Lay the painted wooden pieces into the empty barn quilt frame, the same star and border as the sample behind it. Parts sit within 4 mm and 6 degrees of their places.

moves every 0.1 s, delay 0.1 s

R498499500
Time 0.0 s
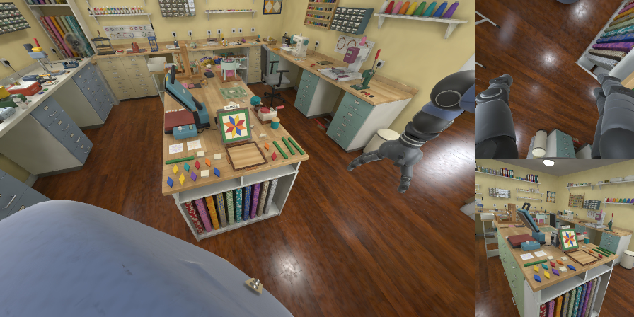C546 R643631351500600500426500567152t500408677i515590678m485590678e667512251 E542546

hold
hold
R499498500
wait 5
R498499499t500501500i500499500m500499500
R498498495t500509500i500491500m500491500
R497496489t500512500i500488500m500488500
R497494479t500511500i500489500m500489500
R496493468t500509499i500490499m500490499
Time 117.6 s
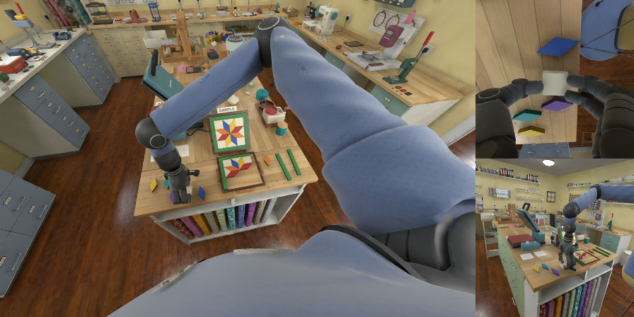C553 R443668333500600501507501400036t500470659i515528660m485529660e526542385 E488552

R543496512500497500500e546493507
R551499515500496500500
R554500515500496499500
R555501515500496499500
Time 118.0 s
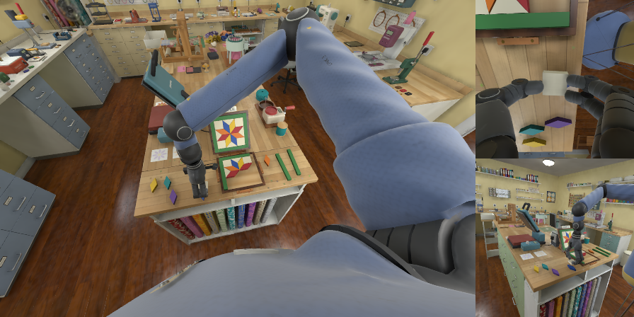C553 R463667339500600501513501401036t500470659i515528660m485529660e544537387 E488552

R553500515500496500500e562497498
R550500514499496500500e561496495
R543500512500497499500e554498495
R531500508500498499500e536500494
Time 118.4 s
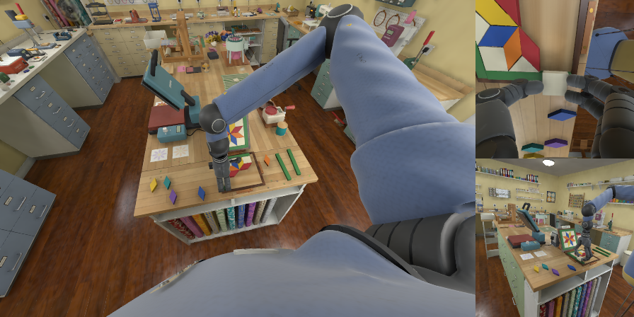C553 R486668346499600500519500402036t500470659i515528660m485529660e571536387 E488552

R517500504
R507499501500499499500
hold
hold
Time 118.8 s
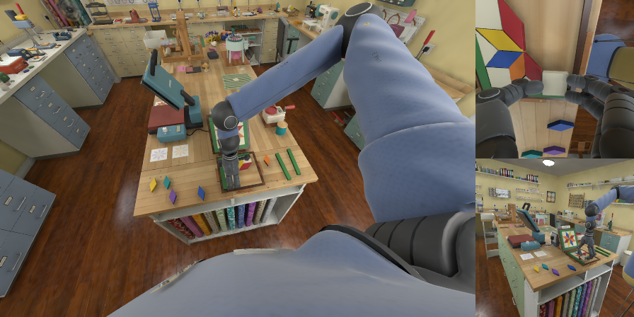C553 R493667348500600500521500402036t500470659i515528660m485529660e581535385 E488552

R499502500
R499504500
R498507500500501499500
R498508500
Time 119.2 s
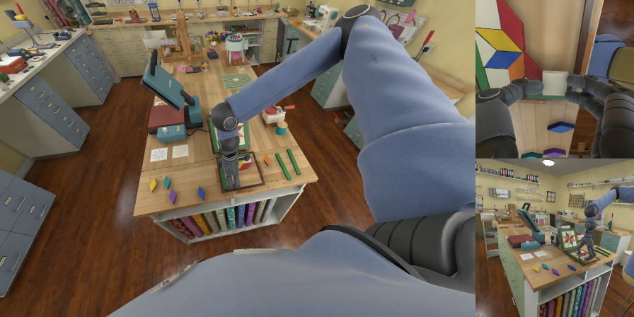C553 R493669348500600500521500402036t500470659i515528660m485529660e581536385 E488552

R498506500
R498504500
R497503500
hold
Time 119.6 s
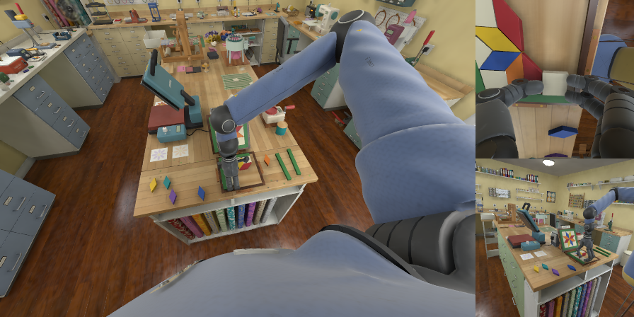C553 R492672349501600500520500402036t500470659i515528660m485529660e580538386 E488552

R498500499
R498500499
R499500499
hold
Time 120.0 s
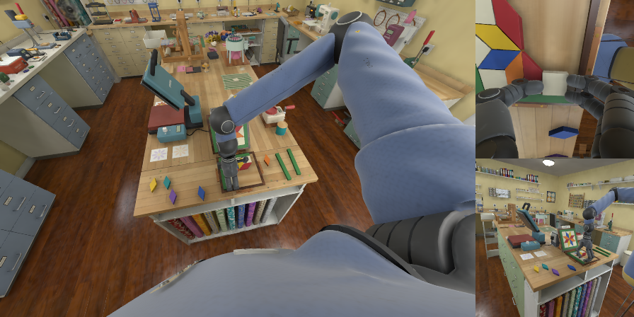C553 R492673349501600500520500402036t500470659i515528660m485529660e579539386 E488552

hold
Ri500498500
R499498499t500501500i500499500m500499500
Rt500499500i500501500m500501500
Rt500497500i500503500m500502500
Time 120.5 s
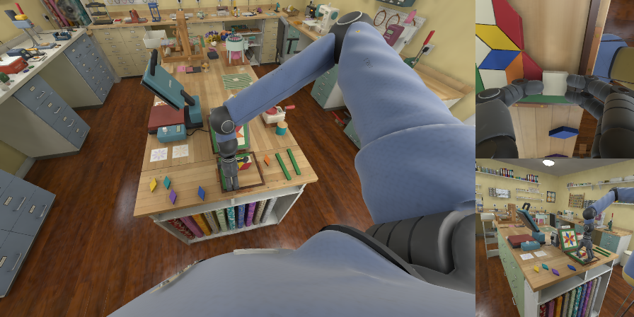C553 R492673349501600500520500402036t500470659i515528660m485529660e579539386 E488552

R499497499t500496500i500504500m500504500
R499495499
R499491499
R498488498500501500500
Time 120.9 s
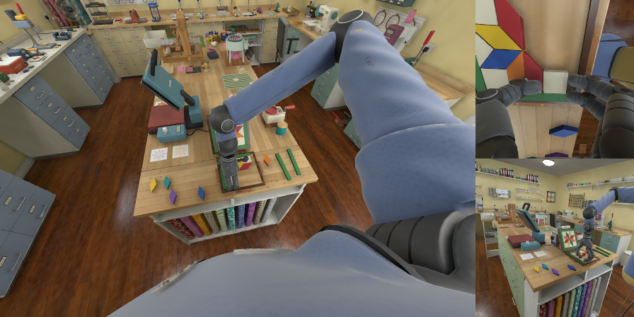C553 R492672349501600500520500402042t500467659i515532660m485532660e579538386 E488552

R490487498500505500500
R480489498500510500500e485493502
R465493497500516500500e468497504
R453497496500522500500e458504505
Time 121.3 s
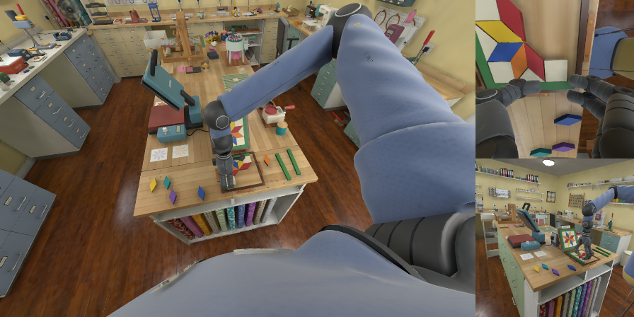C553 R485667349500600500509500400044t500466659i515532661m485533660e575535386 E488552

R446499496500527500500e452509504
R442499496500529500500e449511502
R442500495500529500500e449512500
R441501495501529500500e449515498
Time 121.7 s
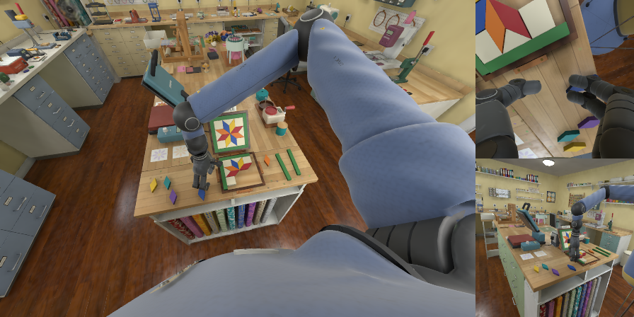C553 R461667347501600499468500405044t500466659i515532661m485533660e553538388 E488552

R442500496501528501500e451514495
R441500495501529501500e448501492
R441500495501529501500e444492488
R441500495501529501500e450501488
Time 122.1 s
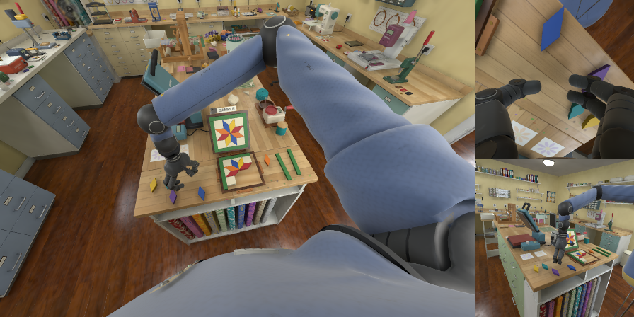C553 R439668346501600500434500425044t500466659i515532661m485533660e529541385 E488553

R441501495500529501500e452505486
R443501496500528500500e451497483
R446500497501526500500e452500481
R453500497501523501500e464509485
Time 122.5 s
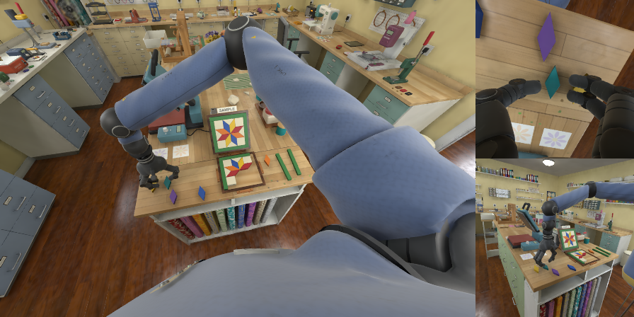C553 R413668345501600499408501461044t500466659i515532661m485533660e505540378 E488552

R467500497501517501500
R481499498501510501500
R492499499501504501500
hold
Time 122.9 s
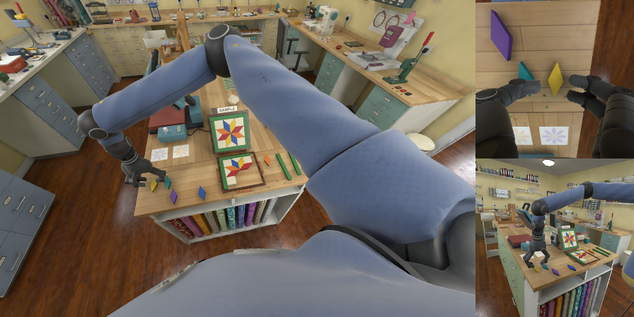C553 R398669344501600500401501488044t500466659i515532661m485533660e493543373 E488552

hold
hold
hold
hold
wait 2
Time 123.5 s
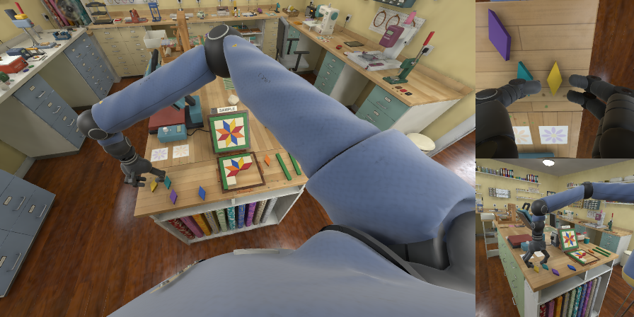C553 R397668344501600500401501487044t500466659i515532661m485533660e493543373 E488552

R501504500t500502500i500494500m500495500
R501508501
R500512501t500502500m500495500
R500514500t500502500i500500499m500501500
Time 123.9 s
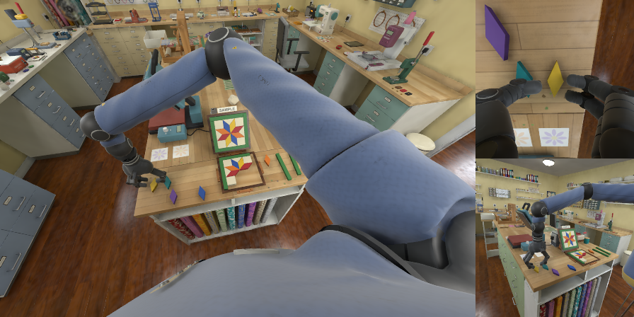C553 R398671345501600500401501487038t500468659i515528660m485529660e493544373 E488552

R500511499t500504499i500499499m500499500
R500506500t500503500i500499500m500498500
R500502500t500501500i500499500m500499500
Rt500502499i500497499m500497499
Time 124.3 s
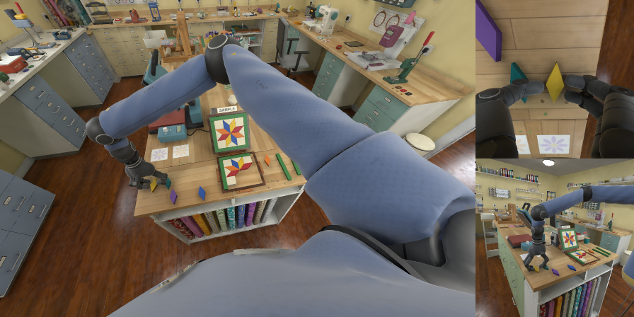C553 R398676345501600500401501487033t500471658i515527660m485527660e492548373 E488552

Rt500501500i500499500m500499500
Rt500502500i500498500m500498500
Rt500500501i500500501m500500501
Rt500503500i500497500m500497500
R501498499t500505500i500495500m500495500
hold
Rt500504500i500495500m500495500
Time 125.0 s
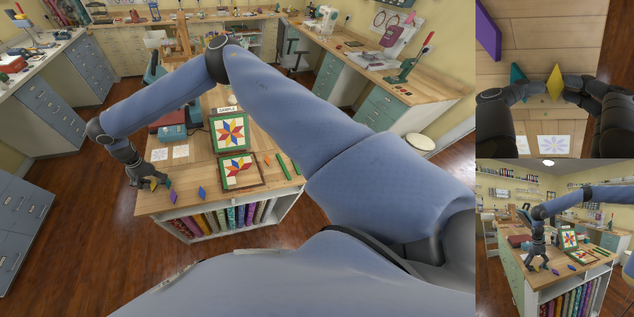C553 R398676345501600500401501487027t500474658i515523660m485524660e493548373 E488552

Rt500498500i500500501m500495500
Rt500499500i500499500m500500501
Rt500501499i500498499m500499499
hold
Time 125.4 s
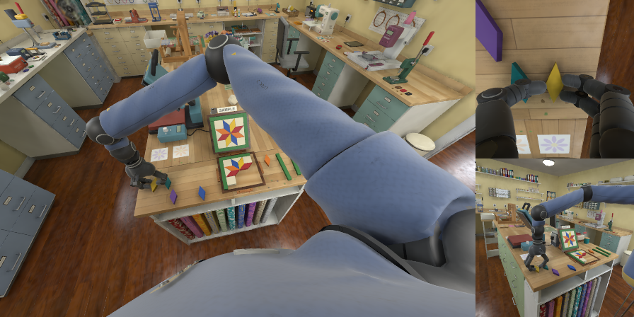C553 R398676345501600500401501487023t500475659i515521661m485520660e493548373 E488552

R500496499t500503499i500498499m500499499
R500493499
R500487499i500497499m500498500
R503481499500501500500e505487502
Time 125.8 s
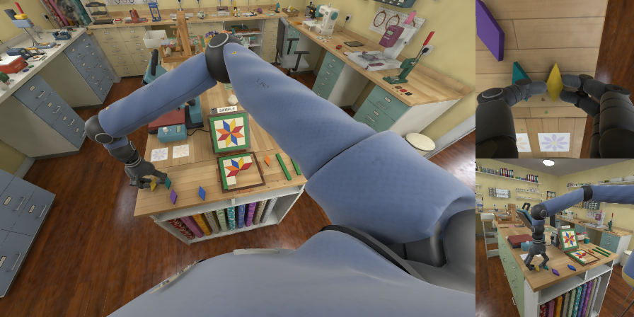C553 R398674345501600500401501487022t500475659i515520660m485520660e493547373 E488552

R513481500500502500500
R526485501500502500500m500498499
R542491503500503500500t500503499
R554497504500504500500e546497518
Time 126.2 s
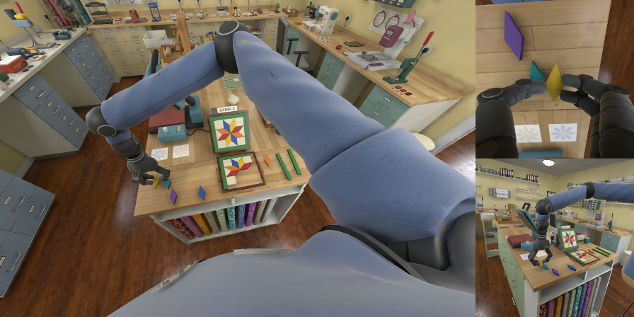C553 R406666346500600501400500490022t500475659i515520660m485520660e499542376 E488552

R561500505499505500500e554498519
R562500505499506499500t500504498e555499517
R562500504500506499500e555499514
R562501504500505499500e558501512
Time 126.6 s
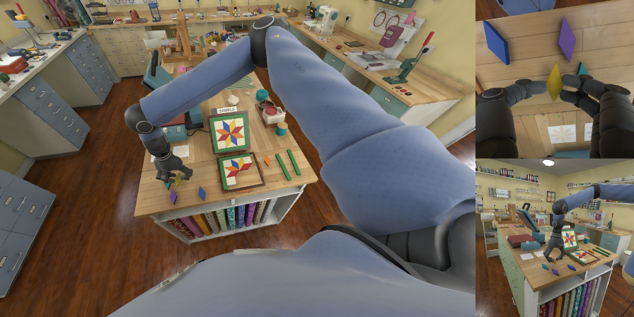C553 R429667348500600501400500497022t500475659i515520660m485520660e522541384 E488552

R562500504499505499500e562500510
R562501504499505499500e560501506
R561500504500505499500e560501503
R561499505500505499500e562500500
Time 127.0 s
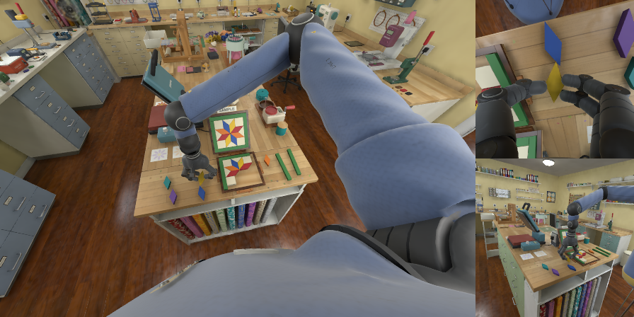C553 R457667350499600500400499505022t500475659i515520660m485520660e548540388 E488552

R562500505499505499500e566499497
R561500505499505499500e565499493
R557500504500505499500e564499491
R551500503500505499500e558499489
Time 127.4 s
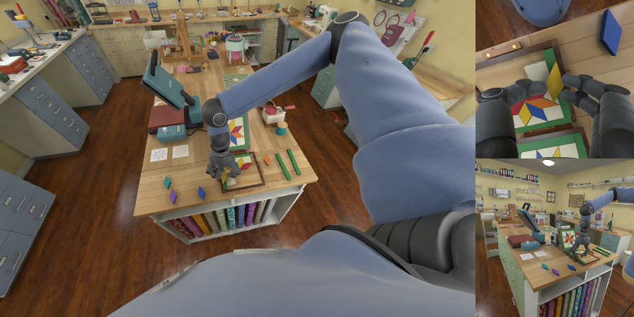C553 R487667353499600500401499514022t500475659i515520660m485520660e576539386 E488552

R536499502500503499500e540501490
R521500501500502499500e524502493
R509500500e513499497
Re506499499
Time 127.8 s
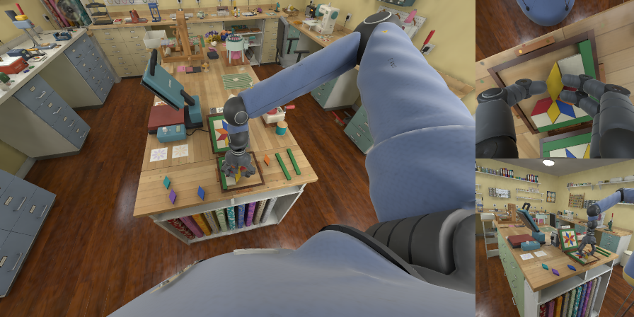C553 R501668354499600500402499519022t500475659i515520660m485520660e594539382 E488553

hold
hold
hold
hold
R498498499
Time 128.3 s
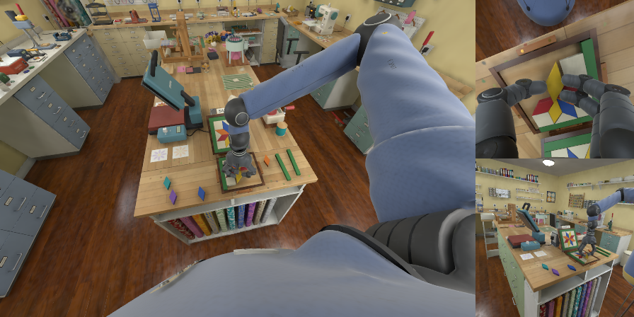C553 R502669354500600500402500519022t500475659i515520660m485520660e595539382 E488552

hold
hold
hold
R499501499
R499503500
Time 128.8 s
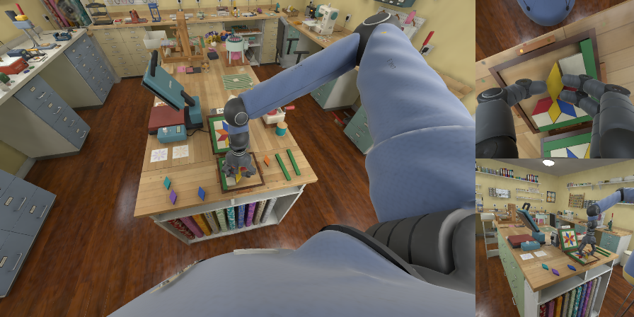C553 R502669354500600500402500519022t500475659i515520660m485520660e595539382 E488552

R499506500500501500500
R498507500
R498506500
R498504500
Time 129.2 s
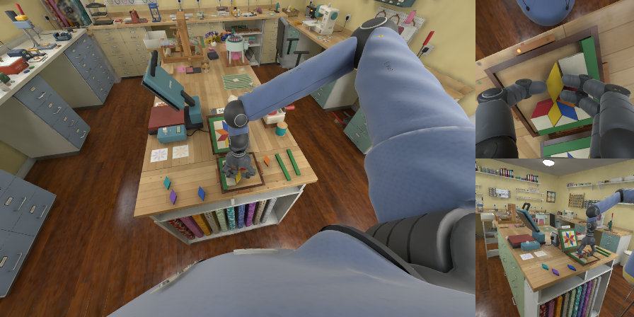C553 R501672354500600500402500519022t500475659i515520660m485520660e594542383 E488552

R498503500
R498502500
hold
R499500499
